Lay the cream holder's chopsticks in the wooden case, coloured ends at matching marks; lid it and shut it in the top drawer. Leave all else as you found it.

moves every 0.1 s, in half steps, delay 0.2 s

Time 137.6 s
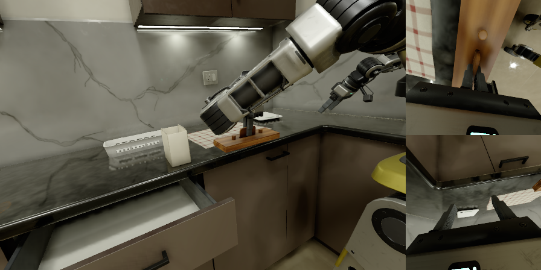C516 R634545463462576552417498444080e723486419 L537555431493599507546510412006e505518367

L423498422
L424498424501500502500
L422500425
L422502425501500502500
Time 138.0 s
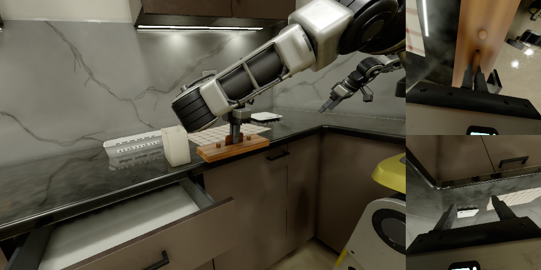C516 R634545463462576552417498444080e723487419 L520555413491599508546512412006e493509344

L422504427
L420506428
L418508429
L416512430
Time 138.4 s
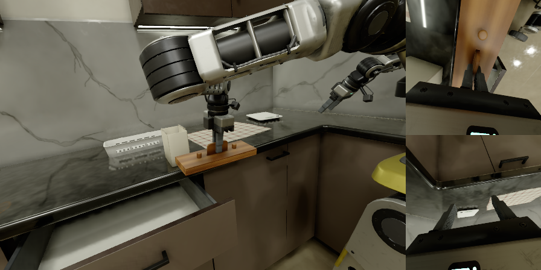C516 R634545463462576553417498444080e723487419 L503556397491599509546513412006e488490323

L417520435
L418526437498500501500
L418536441497500499500
L421546446496500498500
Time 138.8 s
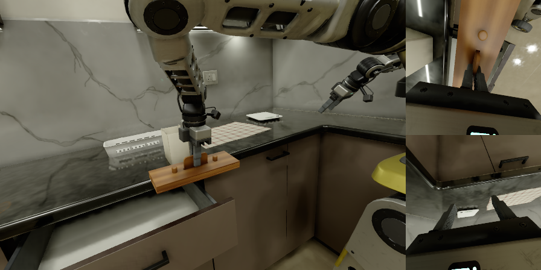C516 R634545463463576553417498444080e723487419 L485560381491599509546513412006e491469314

L426560455496500498500
L432570463495500496500
L443580473495502496500
L452590484495502496500
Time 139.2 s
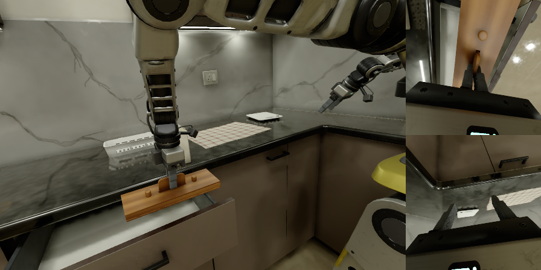C516 R634545463463576552417498444080e723487419 L467570369493599507546510412006e490469314

L461598492494502494500
L470598501494500494500
L482582505495500496500
L492560507496502498500
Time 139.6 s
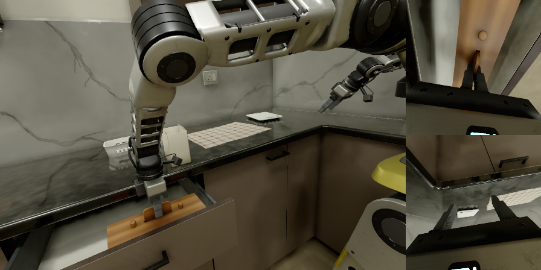C516 R634545463463576552417498444080e723487419 L455593365498600503546503411006e490494321

L497530506
hold
hold
hold
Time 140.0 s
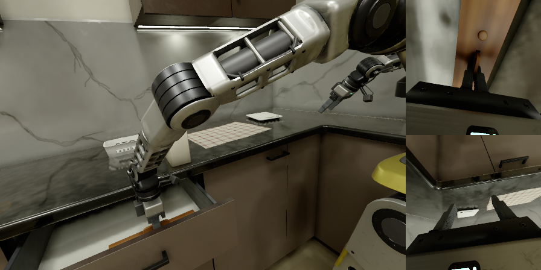C516 R634545463463576553417498444080e723487419 L453604366500600500545501411006e491504325

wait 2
L500512500499500498500
L500524500
L501524502
L500518500
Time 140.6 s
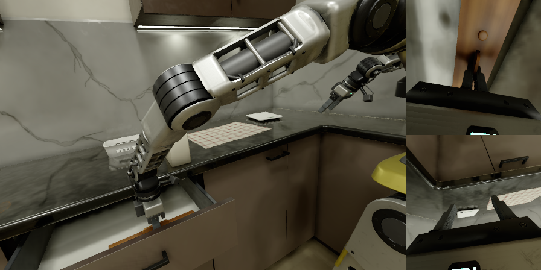C516 R634545463463576553417498444080e723487419 L453605366500600500545500411006e492505326

L500512500
L500508500500500500519
hold
hold
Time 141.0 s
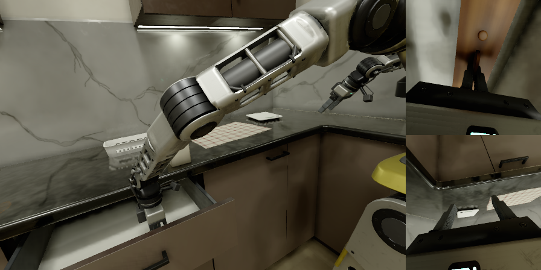C516 R634545463463576553417498444080e723487419 L453610366500600500545500411006e493509328

hold
hold
L502500499
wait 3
L502462499499498503500
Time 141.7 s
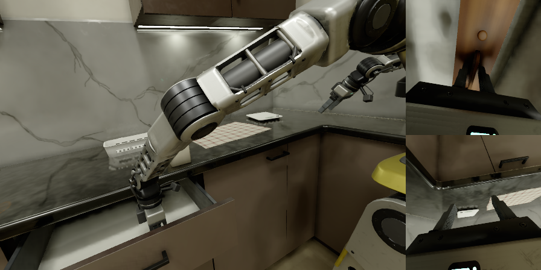C516 R634545463463576553417498444080e723487419 L453610366500600500545500411025e493509328

L504422495500496507500
L508404486501494518500
L513402479502492527500
L515412470505490532493
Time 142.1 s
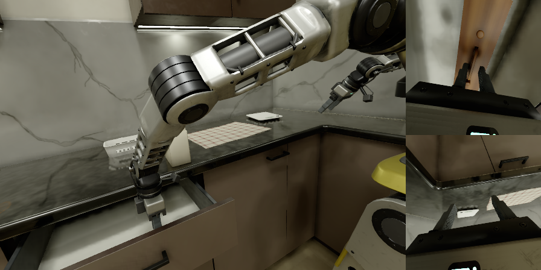C516 R634545463463576553417498444080e723487419 L453599365495600500547502412025e491501323

L517430461510490533500
L517442453513490534500
L514454453513492531495e516430479
L509470451514494529500e516460472
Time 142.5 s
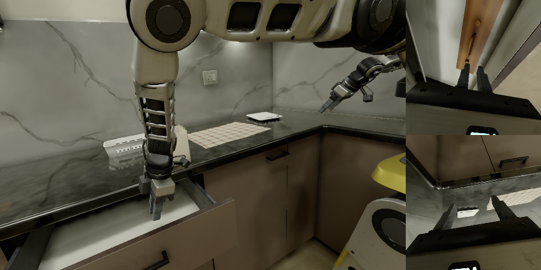C516 R634545463463576553417498444080e723487419 L456581357470595504550519415018e490474315

L503482450516496528500
L502486448517498529496
L500496444520498530500
L498506441521500529500
